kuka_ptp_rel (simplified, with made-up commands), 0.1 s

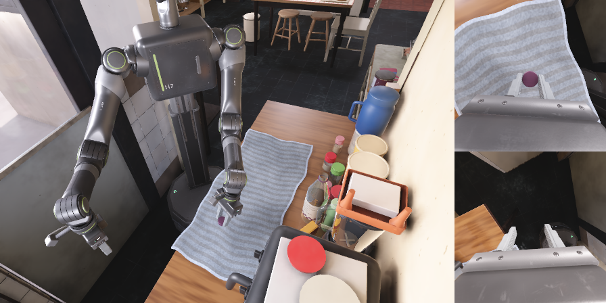R joints 40 33 66 29 -108 -120, 607 -429 174, 0 0 -100, -89 -45 0, 60. L joints 39 -13 56 9 -83 -57, 603 -23 58, 9 -33 -94, -96 -29 1, 33. Torso joints 814. Camera 1128 -138 971, -67 20 -71, 34 94 -6

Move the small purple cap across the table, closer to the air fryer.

R: PTP_REL {A1 -0.09, A2 0.05, A3 0.09, A4 0.09, A5 0.06, A6 -3.56}
L: PTP_REL {A1 2.05, A2 -0.06, A3 -5.36, A4 0.71, A5 3.40, A6 -1.31}
L: GRIP(24.7)
